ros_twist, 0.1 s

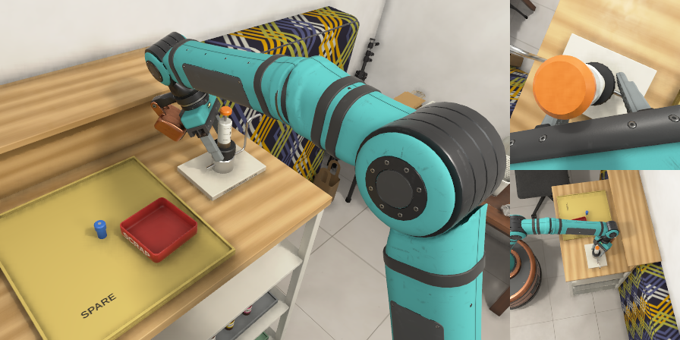R 696 -318 875, -45 -18 -87, -37 93 0, 60. Camera 311 295 1438, 33 -68 -65, -86 -50 10

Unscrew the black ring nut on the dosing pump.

twist: {linear: {x: -0.003, y: 0.003, z: 0.001}, angular: {x: 0.00, y: 0.00, z: 0.00}}
gripper: {position: 0.044}
